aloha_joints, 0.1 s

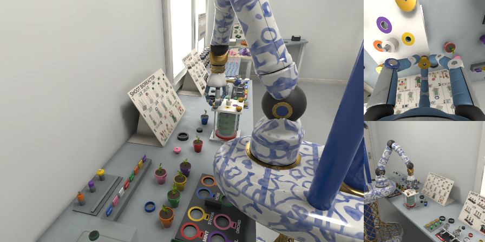R joints -2 23 -52 123 26 45 -122, 332 -252 199, 1 0 -100, 57 82 0, 21, tips 0 -18 146, 16 9 146, -16 10 146. Torso joints 594. Base. Camera 60 607 602, 40 -78 -48, -89 -45 -2
[-0.027, 0.410, -0.903, 2.139, 0.460, 0.788, -2.128, 0.15, 0.000, -0.018, 0.146, 0.016, 0.009, 0.146, -0.016, 0.010, 0.146, 0.594, 0.000, 0.000, 0.000]

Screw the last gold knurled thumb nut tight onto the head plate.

[-0.111, 0.464, -1.018, 2.137, 0.551, 0.823, -1.689, 0.04, 0.000, -0.008, 0.141, 0.003, 0.003, 0.140, -0.003, 0.000, 0.139, 0.593, 0.000, 0.000, 0.000]
